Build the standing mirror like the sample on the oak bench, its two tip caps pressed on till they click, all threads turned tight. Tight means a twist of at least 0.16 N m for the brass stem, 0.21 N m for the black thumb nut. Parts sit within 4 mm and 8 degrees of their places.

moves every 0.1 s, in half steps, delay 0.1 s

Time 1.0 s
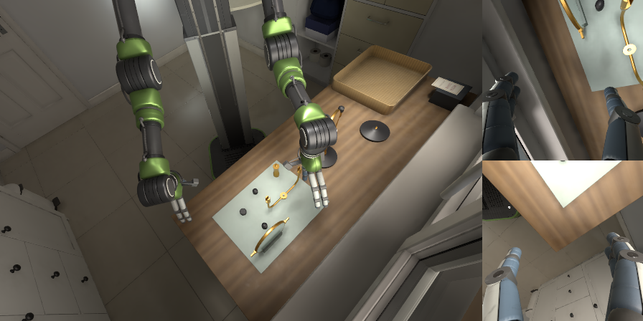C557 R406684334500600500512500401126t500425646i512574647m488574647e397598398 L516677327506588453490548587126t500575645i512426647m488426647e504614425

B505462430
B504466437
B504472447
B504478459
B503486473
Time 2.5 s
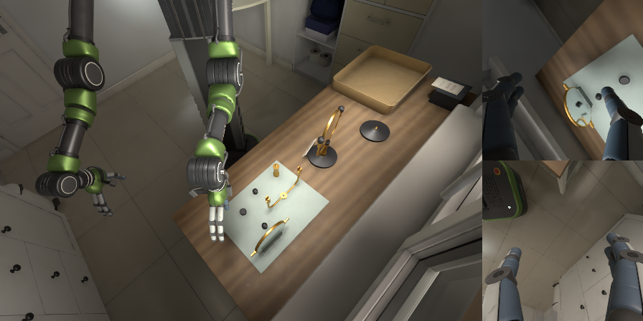C557 R349684344500600500488500401126t500425646i512574647m488574647e356598407 L457676310498586450504550586111t500565646i512437647m488437647e467615410

L549488494487464502500t500489500i500511500m500511500
L553486494485460501500t500489500i500511500m500511500
L556484497484456503500t500489500i500511500m500511500
L556482499484456503500t500489500i500511500m500511500
L557480501483454505500t500489500i500511500m500511500
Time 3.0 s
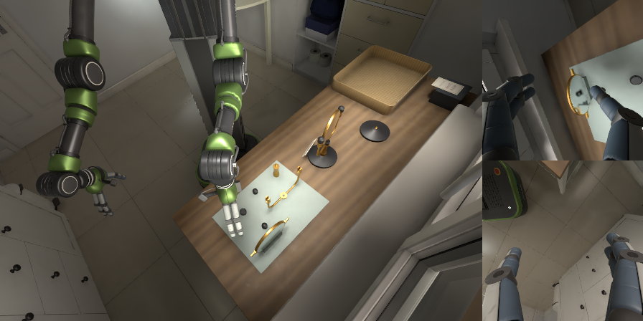C557 R350684344500600500488500401126t500425646i512574647m488574647e356598407 L469673309513581442479559578079t500549646i512453647m488453647e471619414

L557482506485454505500t500489500i500511500m500511500
L556482509485456505500t500489500i500512500m500512500
L555482513485456505500t500488500i500512500m500512500
L554482515485456505500t500496499i500503499m500503499
L553482519487454508500t500485497i500511498m500511498
